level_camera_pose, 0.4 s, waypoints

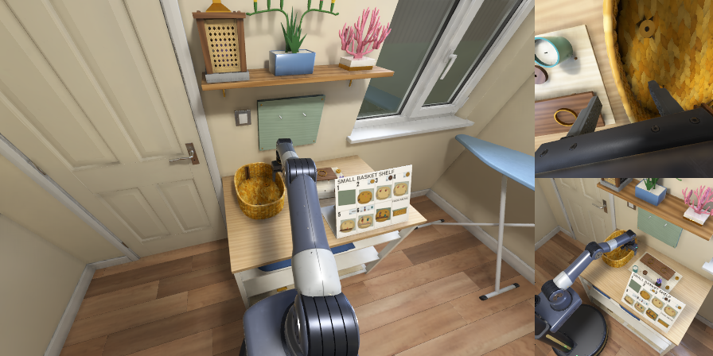R 78 695 753, -2 100 5, -96 0 -27, 74. Base. Head -14 43. Camera 810, 0 68 73, 100 0 0
R520674438498600505404500473074 B500500500 E500500

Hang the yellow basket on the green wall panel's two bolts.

R519682439498600506404500473074 E499500
